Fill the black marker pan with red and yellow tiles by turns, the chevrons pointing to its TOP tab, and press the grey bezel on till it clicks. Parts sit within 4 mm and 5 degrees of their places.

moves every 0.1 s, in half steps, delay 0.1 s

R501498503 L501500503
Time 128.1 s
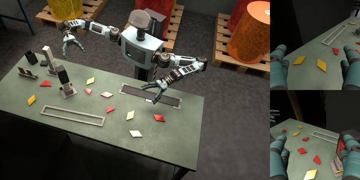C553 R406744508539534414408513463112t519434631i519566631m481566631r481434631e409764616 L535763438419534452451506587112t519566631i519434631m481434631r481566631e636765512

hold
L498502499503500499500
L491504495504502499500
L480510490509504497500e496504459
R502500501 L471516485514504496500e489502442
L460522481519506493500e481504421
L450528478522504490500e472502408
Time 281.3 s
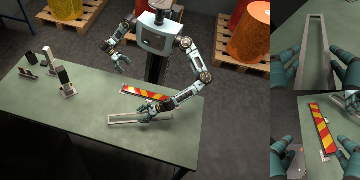C553 R495781513571557460451500413089t519447631i519553631m481553631r481447631e469791599 L524805423418557494493500600058t519537631i519463631m481458631r481542631e631754468

L534484600500520500500
L536484607500522500500
L537486610500522500500
L537486610500524500500
L537488612502524501500
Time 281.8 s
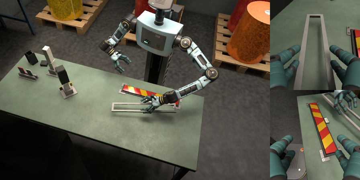C553 R495781513571557460451500413089t519447631i519553631m481553631r481447631e469791599 L531802442418558504505501600058t519537631i519463631m481458631r481542631e642750473

L535490611502524501500
L535492609502524501500
L533494604502522501500
L529496589500520500500
L523498568500516500500
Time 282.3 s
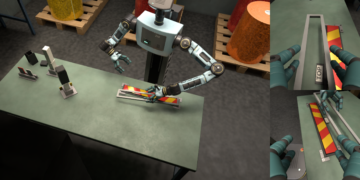C553 R495781513571557460451500413089t519447631i519553631m481553631r481447631e469791599 L538800464420557517520500598058t519537631i519463631m481458631r481542631e650744479

L514498544
hold
hold
hold
hold
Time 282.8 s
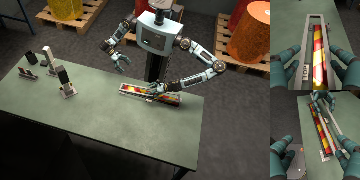C553 R495781513571557460451500413089t519447631i519553631m481553631r481447631e469791599 L541800472421557522527500596058t519537631i519463631m481458631r481542631e653742481

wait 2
L506502508
L510506516500502500500
L515512526
L516516528500504500500
L514520523
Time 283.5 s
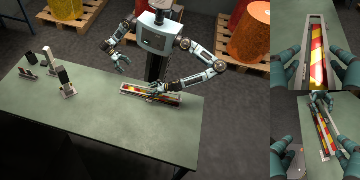C553 R495781513571557460451500413089t519447631i519553631m481553631r481447631e469791599 L543801475421557523528500596058t519537631i519463631m481458631r481542631e654741482

L509522513
L504516508
hold
hold
hold
